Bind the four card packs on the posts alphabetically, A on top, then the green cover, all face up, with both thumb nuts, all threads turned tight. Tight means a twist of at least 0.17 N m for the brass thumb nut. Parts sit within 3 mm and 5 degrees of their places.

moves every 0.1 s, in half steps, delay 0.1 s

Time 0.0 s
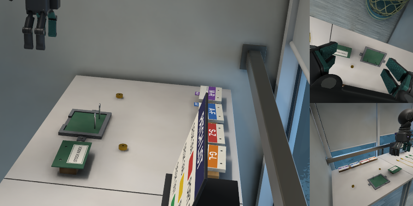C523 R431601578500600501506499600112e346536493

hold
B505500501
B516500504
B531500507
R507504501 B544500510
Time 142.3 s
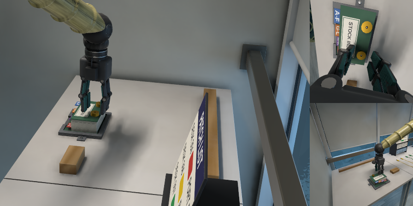C523 R465650598500600500597500478051e408536508

R483418498e454482485
R478422498500500500507e454482485
R483440498e465486488
R487460498e480492493
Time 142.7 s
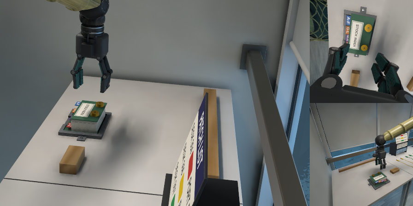C523 R462633597500600500597500478070e398532504

R496482500e492496498
Re498500501
hold
hold
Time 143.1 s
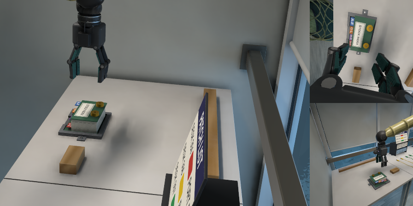C523 R460628597500600500597500478070e396531503

hold
hold
hold
hold
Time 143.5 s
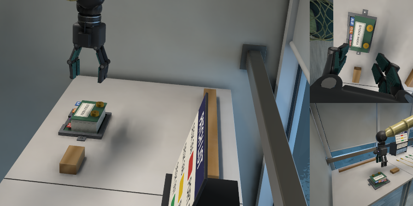C523 R460628597500600500597500478070e395531503

hold
hold
hold
hold
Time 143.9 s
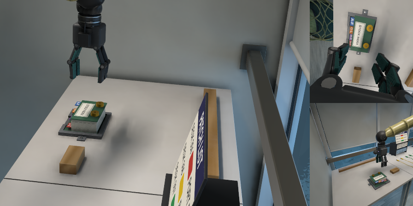C523 R460628597500600500597500478070e395531503

done
